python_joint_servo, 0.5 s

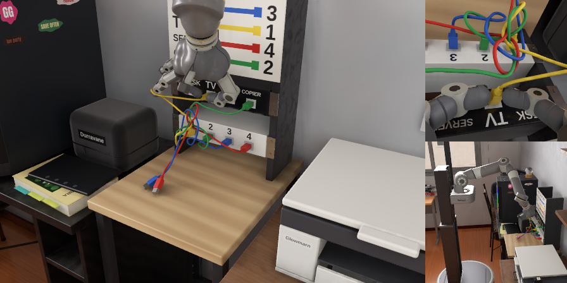R joints -8 71 -61 98 -50 -90 16, 656 -243 189, 46 28 -84, -19 96 21, 12, tips 0 -19 158, 30 109 169, 0 17 160, -30 120 161. Torso joints 913. Camera -58 -725 495, 76 49 -44, 54 -84 0
arm.servo_j([-0.142, 1.242, -1.073, 1.708, -0.865, -1.578, 0.287])
arm.gripper.move(0.012)
arm.move_thumb(0.000, -0.019, 0.158)
arm.move_index(0.030, 0.109, 0.169)
arm.move_middle(0.000, 0.017, 0.160)
arm.move_ring(-0.030, 0.120, 0.161)
torso.move(0.913)

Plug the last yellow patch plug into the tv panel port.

arm.servo_j([-0.154, 1.231, -1.085, 1.728, -0.874, -1.579, 0.284])
arm.gripper.move(0.014)
arm.move_thumb(0.000, -0.020, 0.158)
arm.move_index(0.030, 0.141, 0.140)
arm.move_middle(0.000, 0.018, 0.160)
arm.move_ring(-0.030, 0.125, 0.157)
